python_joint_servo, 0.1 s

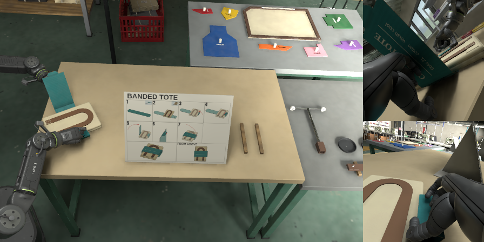R joints 39 42 -59 111 7 -56 99, 571 -98 32, 36 48 -80, 92 -32 22, 28, tips 18 9 91, 14 63 91, 5 37 62, -8 34 55, -18 33 50. L joints 49 42 -60 74 140 -46 -85, 578 118 32, 16 -60 -78, -28 73 -62, 28, tips 12 -11 91, 13 -68 92, 5 -37 62, -8 -33 55, -18 -33 49. Torso joints 657. Base. Camera 446 -974 1157, 38 49 -79, 83 -55 6
right.servo_j([0.685, 0.726, -1.038, 1.936, 0.117, -0.969, 1.721])
right.gripper.move(0.028)
right.move_thumb(0.018, 0.009, 0.091)
right.move_index(0.014, 0.063, 0.091)
right.move_middle(0.005, 0.037, 0.062)
right.move_ring(-0.008, 0.034, 0.055)
right.move_little(-0.018, 0.033, 0.050)
left.servo_j([0.857, 0.740, -1.055, 1.284, 2.447, -0.808, -1.483])
left.gripper.move(0.028)
left.move_thumb(0.012, -0.011, 0.091)
left.move_index(0.013, -0.068, 0.092)
left.move_middle(0.005, -0.037, 0.062)
left.move_ring(-0.008, -0.033, 0.055)
left.move_little(-0.018, -0.033, 0.049)
torso.move(0.657)
base.move(0.000, 0.000, 0.000)

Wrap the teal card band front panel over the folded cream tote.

right.servo_j([0.684, 0.726, -1.038, 1.935, 0.114, -0.966, 1.722])
right.gripper.move(0.029)
right.move_thumb(0.017, 0.008, 0.091)
right.move_index(0.013, 0.063, 0.091)
right.move_middle(0.005, 0.037, 0.063)
left.servo_j([0.806, 0.721, -1.014, 1.352, 2.377, -0.730, -1.598])
left.gripper.move(0.030)
left.move_thumb(0.012, -0.010, 0.091)
left.move_index(0.013, -0.069, 0.091)
left.move_middle(0.005, -0.037, 0.063)
left.move_ring(-0.009, -0.033, 0.055)
